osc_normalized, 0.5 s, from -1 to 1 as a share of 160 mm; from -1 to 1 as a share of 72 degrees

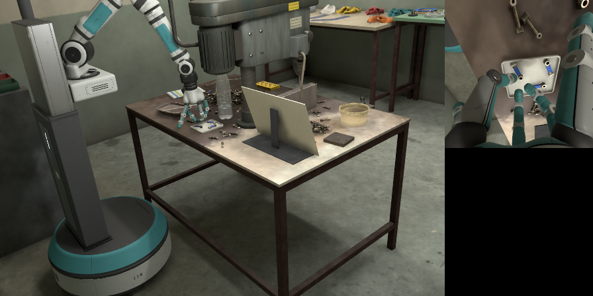R 447 -289 50, 8 -4 -100, 48 -88 7, 21, tips 0 -18 147, 111 -36 131, 11 15 146, -11 15 146, -113 -37 129. Base. Camera -489 -1823 728, 51 75 -42, 80 -60 -9

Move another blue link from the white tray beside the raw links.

[0.021, 0.003, -0.009, -0.029, 0.082, 0.720, 0.74, 0.000, 0.000, 0.000, 0.000, 0.000, 0.000, 0.000, 0.000, 0.000, 0.000, 0.000, 0.000, 0.000, 0.000, 0.000, 0.000, 0.000, 0.000]
